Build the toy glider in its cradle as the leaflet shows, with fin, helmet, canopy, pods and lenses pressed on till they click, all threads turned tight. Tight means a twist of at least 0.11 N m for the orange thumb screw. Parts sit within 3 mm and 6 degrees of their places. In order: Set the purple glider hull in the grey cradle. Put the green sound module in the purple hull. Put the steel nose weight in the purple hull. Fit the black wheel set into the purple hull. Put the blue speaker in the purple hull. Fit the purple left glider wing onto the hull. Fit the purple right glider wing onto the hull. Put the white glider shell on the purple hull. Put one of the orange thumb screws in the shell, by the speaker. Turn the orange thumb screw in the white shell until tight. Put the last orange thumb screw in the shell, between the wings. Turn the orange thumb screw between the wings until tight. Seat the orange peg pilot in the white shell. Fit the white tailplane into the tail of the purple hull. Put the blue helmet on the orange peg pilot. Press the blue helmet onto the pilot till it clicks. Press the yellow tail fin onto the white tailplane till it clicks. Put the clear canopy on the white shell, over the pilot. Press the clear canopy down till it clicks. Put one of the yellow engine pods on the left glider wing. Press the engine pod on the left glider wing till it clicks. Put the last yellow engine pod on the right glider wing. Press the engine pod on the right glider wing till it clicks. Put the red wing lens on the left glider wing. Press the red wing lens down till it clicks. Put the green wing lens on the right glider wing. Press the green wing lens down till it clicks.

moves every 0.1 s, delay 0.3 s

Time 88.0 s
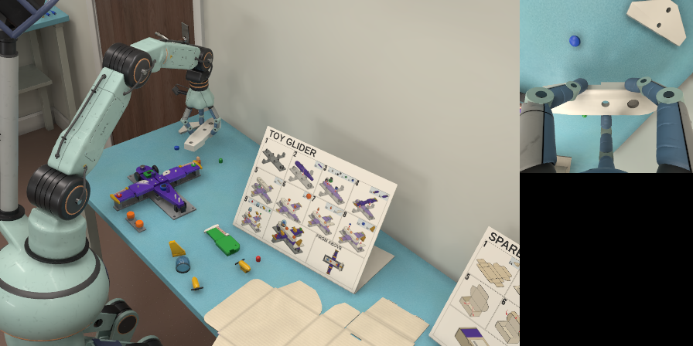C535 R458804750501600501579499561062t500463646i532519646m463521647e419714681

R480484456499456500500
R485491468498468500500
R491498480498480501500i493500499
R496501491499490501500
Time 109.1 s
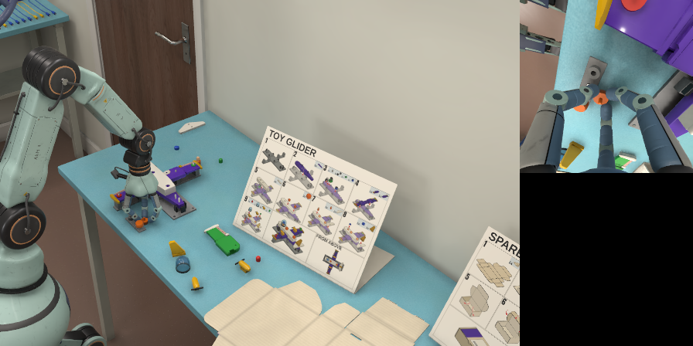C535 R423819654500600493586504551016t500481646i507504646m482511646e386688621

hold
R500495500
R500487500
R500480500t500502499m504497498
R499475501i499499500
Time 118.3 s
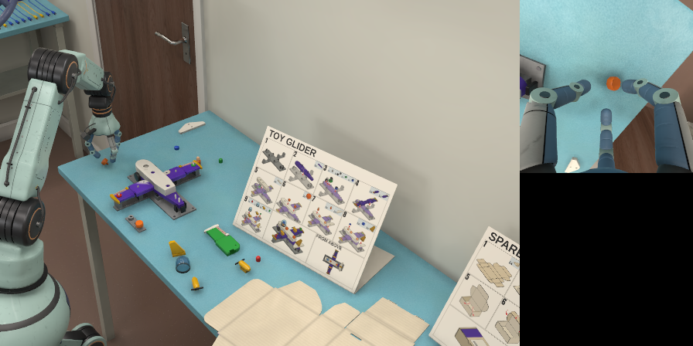C535 R387813726500600500447500585050t500467646i528516646m471516647e377704654

R491494500502518473500
R490498500506524473500t500505500i495497500m504498500
R489501500510527473500t500503500i499499500m501499500
R489503501513528474500t500504499i495497498m506497498
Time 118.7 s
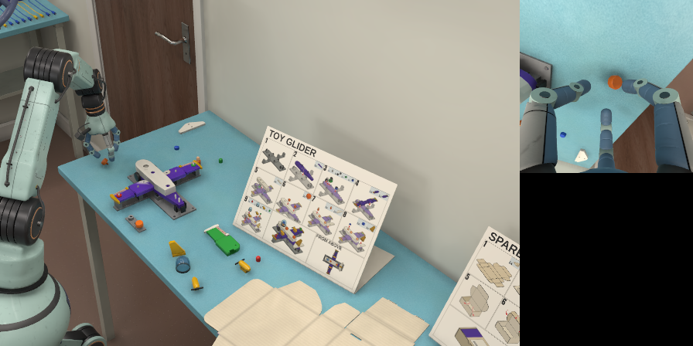C535 R386812726512599499452507587050t500467646i528516646m471516647e373703655

R489504501517527475500t500504500i496498500m504498500
R490505500519526477500
R490505499521526486500t500503501i498499501m502499501
R491505500522524494500
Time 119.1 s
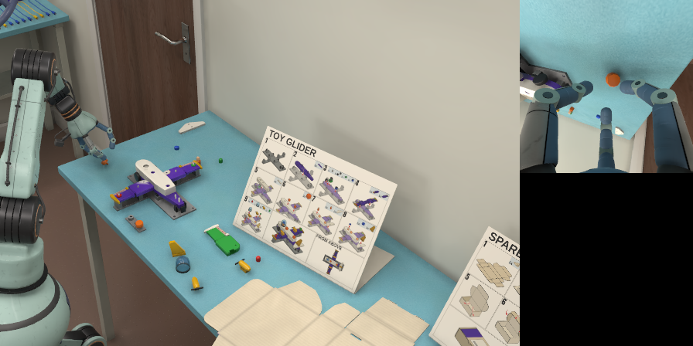C535 R383811726550587496490510599044t500470646i526515646m473515646e362707661

R495504500518518498500t500503499i496497498m505497498
R498504499512513499500t500502500i498499500m503499500
R499503499506507500500t500503499i497498499m503498499
Rt500506498i494496498m506496498
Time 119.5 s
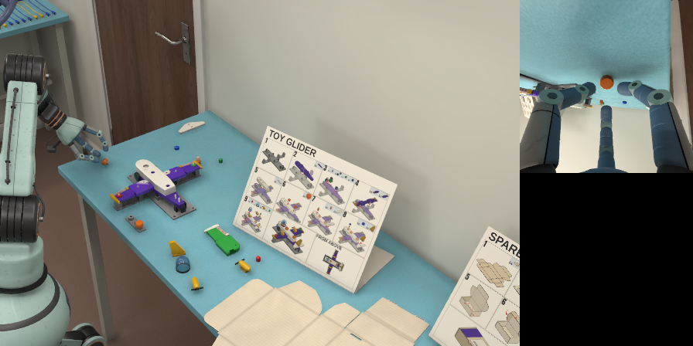C535 R379813726570571495532475591035t500475647i522513646m477513647e355713666

Rt500501500i499499500m501499500
Rt500503500i496498499m504498499
Rt500497502i503502502m497502502
R503502499501499500500t500497501
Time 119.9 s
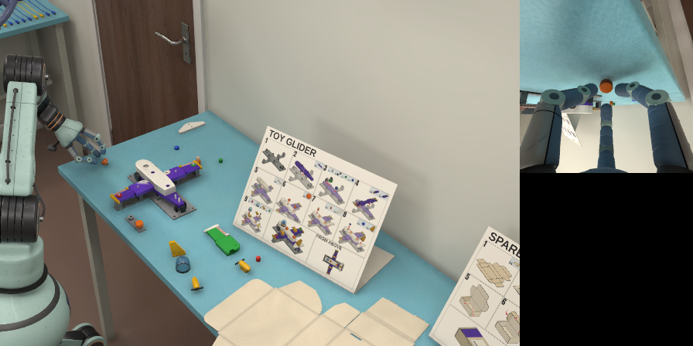C535 R378814726570571494543465583026t500479645i518510645m482510645e354714667

R506505498501498500500
R508506498
R508506499
R506506500
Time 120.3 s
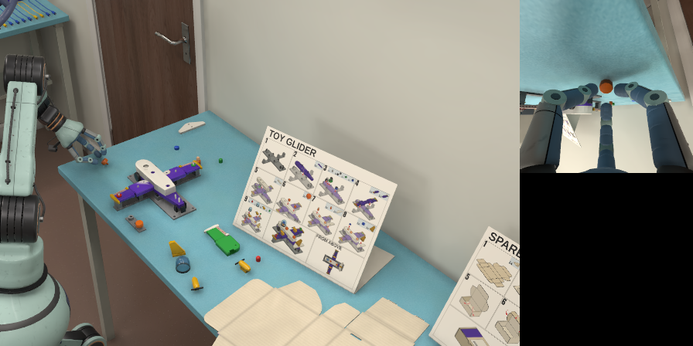C535 R379815726570571496542464584028t500478647i519511646m481511646e355714667

R504506500t500505500i496498500m505497500
R502504500
R500502500t500505500i495497500m505497500
Rt500499500i500499500m505497500
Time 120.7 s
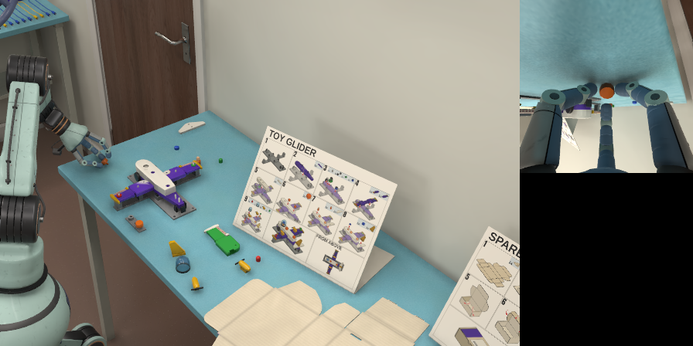C535 R382818725570571496541464584029t500477647i519511647m481511647e356714667

Rm505497500
Rm503498500
R500501500t500505499i493495497m505497497
Rt500509497i488492494m510495494
